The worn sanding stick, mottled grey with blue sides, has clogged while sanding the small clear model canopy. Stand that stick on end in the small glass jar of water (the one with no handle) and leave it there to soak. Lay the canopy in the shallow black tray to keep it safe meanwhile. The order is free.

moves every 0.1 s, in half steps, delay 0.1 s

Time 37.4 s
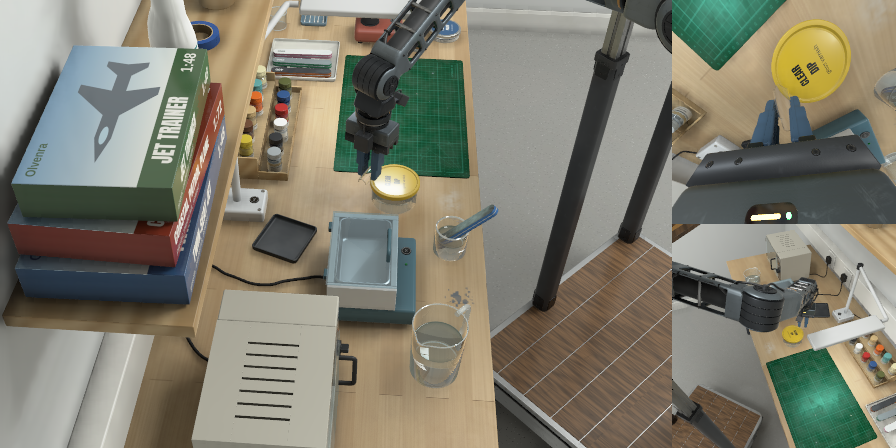C545 R512791574498600496586500449019e577691626

R408502447499492503500e438530423
R409510445499494503500e439534414
R413514443501494502500e441536404
R414518442503494501500e445538393
R422524443504494500500e449540383
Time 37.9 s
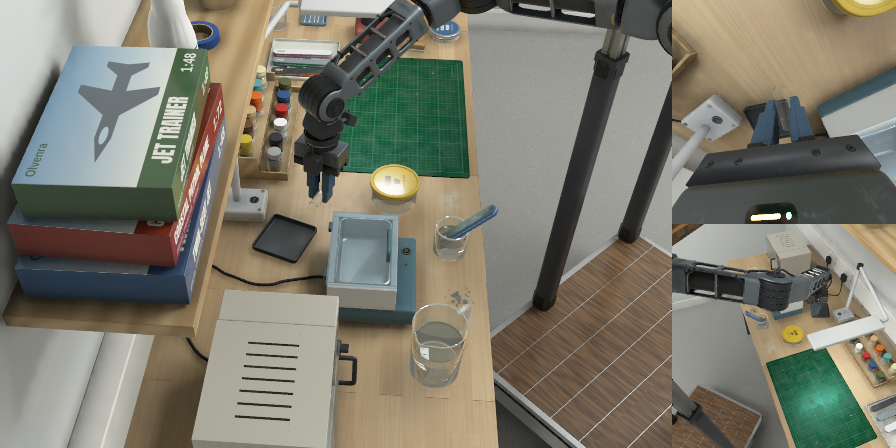C545 R485794558498600495589500455019e558701598

R433528449506496499500
R455526463508498499500
R477520478
R490510492504500500500
R497502499503500501500
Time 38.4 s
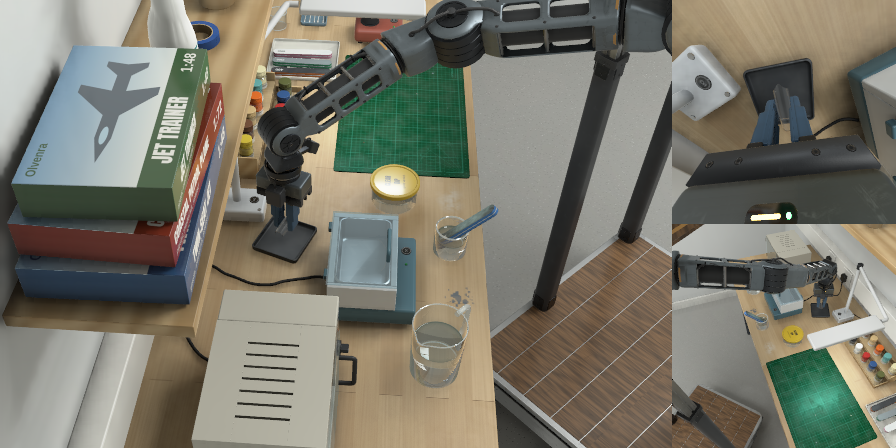C545 R472801548500600499590499457019e552709576

hold
R503494501501500502500
R503496501
hold
R503506503
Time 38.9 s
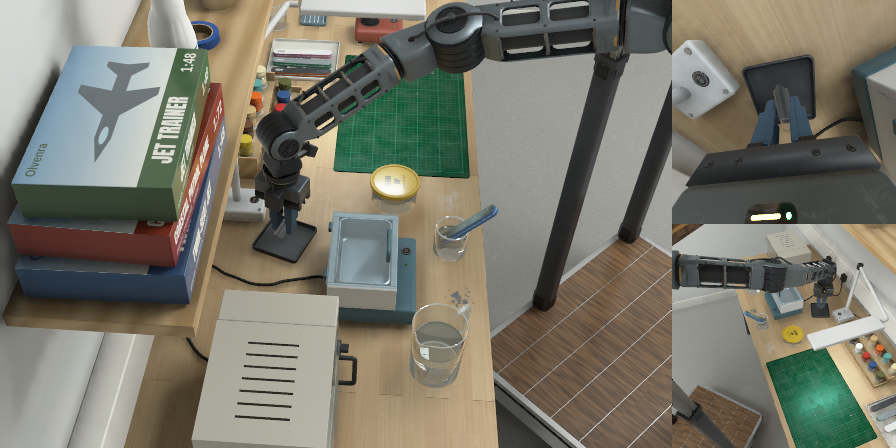C545 R472801547500600500591500458019e552709576

R503516503
R503526503
R503530501
R503524501
R502512499
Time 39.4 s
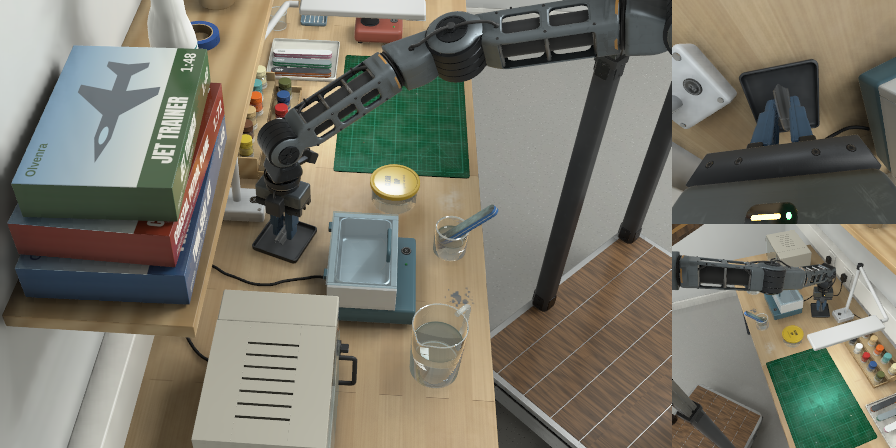C545 R472807548500600500590500457019e552714573

hold
R502498499
hold
hold
hold
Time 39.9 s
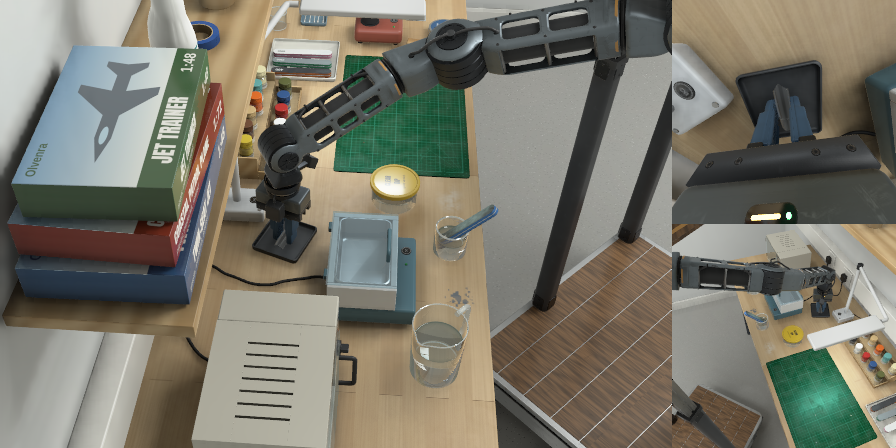C545 R472809548500600500591500457019e552715571

hold
R503496501500500500521
hold
hold
hold
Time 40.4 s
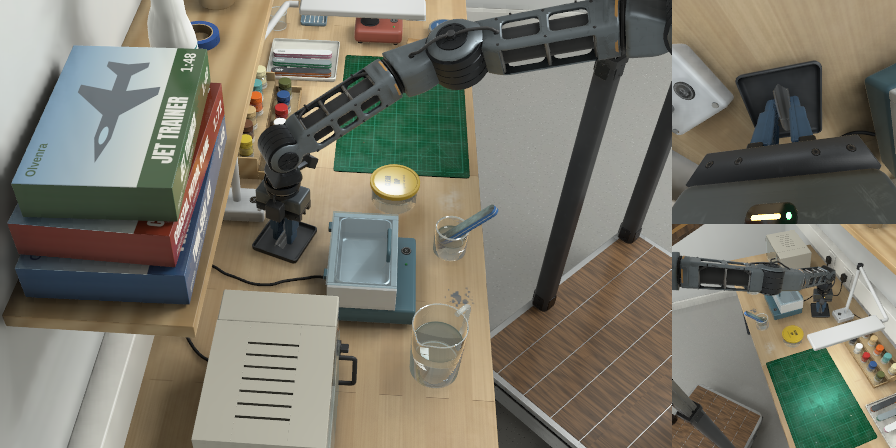C545 R472809548500600500591500457019e552715571

hold
hold
hold
hold
R502490499
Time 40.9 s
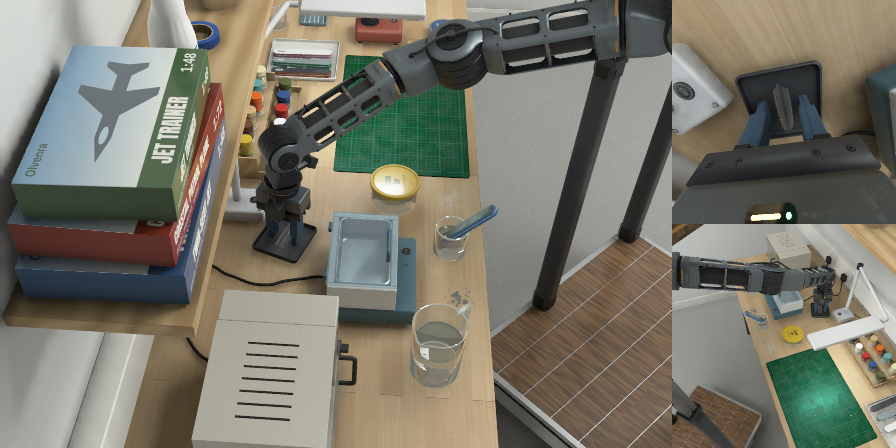C545 R472809548500600500590500457040e552715571

R503480501
R503460501500500500540
R503438501500500500540e496454530
R502420499500500500540
R503412501500500500540
